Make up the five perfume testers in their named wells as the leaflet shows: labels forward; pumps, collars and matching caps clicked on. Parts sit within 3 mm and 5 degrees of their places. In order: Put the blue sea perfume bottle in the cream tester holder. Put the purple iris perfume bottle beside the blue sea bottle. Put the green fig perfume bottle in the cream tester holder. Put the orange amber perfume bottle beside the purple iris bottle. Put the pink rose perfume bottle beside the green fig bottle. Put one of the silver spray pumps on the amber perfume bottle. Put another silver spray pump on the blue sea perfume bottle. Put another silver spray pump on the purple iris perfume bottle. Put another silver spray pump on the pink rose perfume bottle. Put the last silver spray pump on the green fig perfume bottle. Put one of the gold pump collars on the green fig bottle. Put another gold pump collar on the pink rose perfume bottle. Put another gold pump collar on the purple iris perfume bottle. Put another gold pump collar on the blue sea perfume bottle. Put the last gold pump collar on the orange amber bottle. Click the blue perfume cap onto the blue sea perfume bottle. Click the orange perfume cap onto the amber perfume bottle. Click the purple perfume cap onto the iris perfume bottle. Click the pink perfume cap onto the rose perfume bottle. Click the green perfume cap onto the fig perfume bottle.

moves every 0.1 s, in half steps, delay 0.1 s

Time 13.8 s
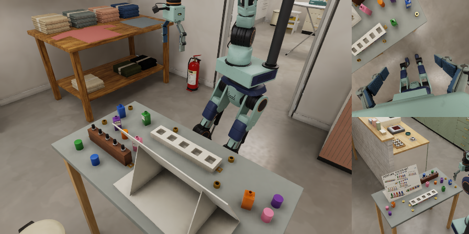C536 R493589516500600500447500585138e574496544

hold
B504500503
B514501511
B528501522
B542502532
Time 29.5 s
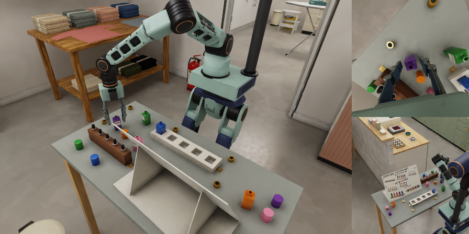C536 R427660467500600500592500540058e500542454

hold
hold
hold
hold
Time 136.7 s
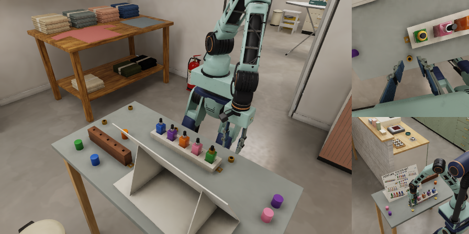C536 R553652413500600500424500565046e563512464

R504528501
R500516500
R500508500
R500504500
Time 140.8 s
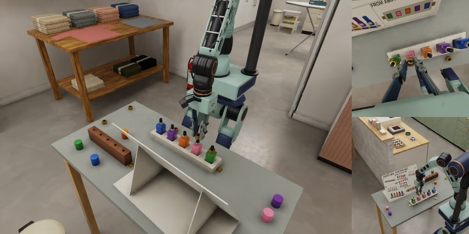C536 R519642419500600500424500565023e547506471

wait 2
R500502500
R500506500
R500510500
R500512500
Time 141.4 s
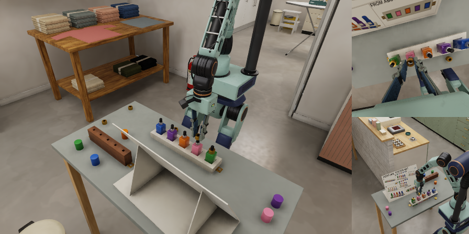C536 R519642419500600500424500565023e546506470

R502512500
R502510500
R500510500
R500510500
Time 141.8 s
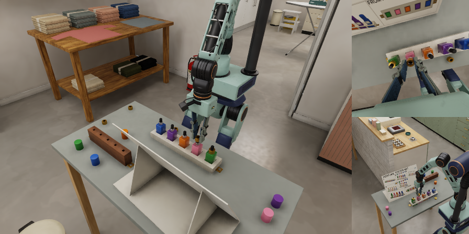C536 R519645419500600500424500565023e546507469

R500510500
R500510500
R500510500
R500510500
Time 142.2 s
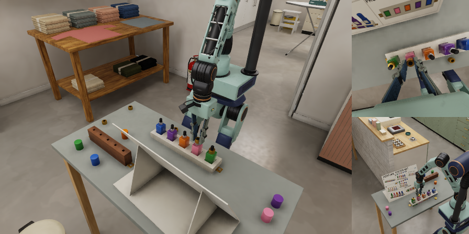C536 R519647419500600500424500565023e546508467

R500510500
R500510500
R500510500
R500510500
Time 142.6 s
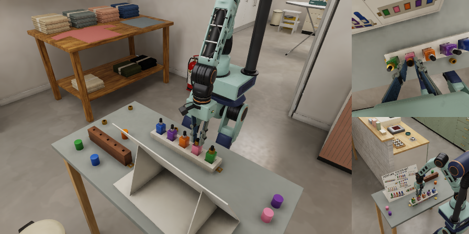C536 R519650419500600500424500565023e545509466

R500512500
R500512500
R500516500
R500520500
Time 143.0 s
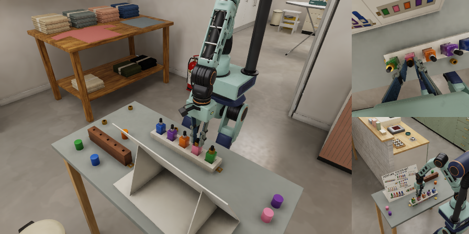C536 R519651419500600500424501565023e545510465

R500526500
R500500498
hold
hold
